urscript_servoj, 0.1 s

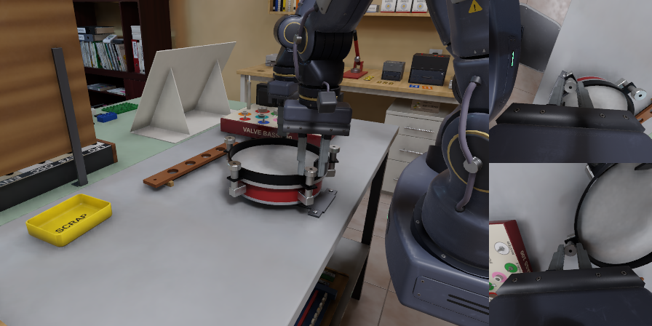R joints -17 36 -1 101 -24 51 31, 456 -106 106, 0 0 -100, -4 100 0, 23. L joints -34 24 -7 126 -23 41 -22, 320 84 107, 0 0 -100, 93 36 0, 24. Torso joints 498. Base. Camera 142 644 369, 45 -79 -40, -87 -50 1
servoj([-0.3020, 0.6335, -0.0148, 1.7613, -0.4252, 0.8966, 0.5468]) # right
rq_move(201) # right
servoj([-0.5978, 0.4251, -0.1217, 2.2025, -0.4002, 0.7216, -0.3891]) # left
rq_move(198) # left
set_torso([0.498])
set_base([0.000, 0.000, 0.0000])

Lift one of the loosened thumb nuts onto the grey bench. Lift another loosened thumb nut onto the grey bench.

servoj([-0.2123, 0.6369, 0.1060, 1.7578, -0.5080, 0.9248, 0.0872]) # right
rq_move(222) # right
servoj([-0.6994, 0.4343, -0.2397, 2.2032, -0.3304, 0.7046, 0.0687]) # left
rq_move(221) # left
set_base([0.000, 0.000, 0.0001])
